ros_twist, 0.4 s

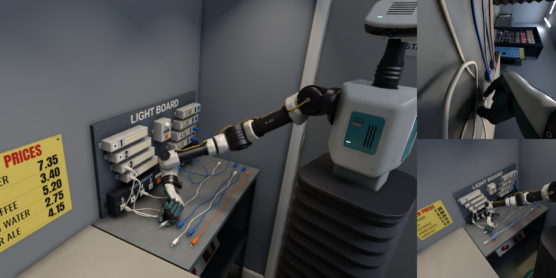R 401 -493 12, 75 16 -64, -18 98 4, 11, tips 14 28 124, 15 66 125, 6 44 75, -10 40 66, -22 39 59. Base. Camera 900 193 701, -66 -65 -38, -71 70 6

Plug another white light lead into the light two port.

twist: {linear: {x: 0.000, y: 0.000, z: -0.001}, angular: {x: 0.00, y: 0.00, z: 0.00}}
gripper: {position: 0.005}
thumb: {thumb_x: -0.001, thumb_y: 0.013, thumb_z: 0.000}
index: {index_x: 0.000, index_y: -0.013, index_z: 0.000}
middle: {middle_x: 0.000, middle_y: 0.000, middle_z: 0.000}
ring: {ring_x: 0.000, ring_y: 0.000, ring_z: 0.000}
little: {little_x: 0.000, little_y: 0.000, little_z: 0.000}
cmd_vel: {linear: {x: 0.000, y: 0.000}, angular: {z: 0.000}}
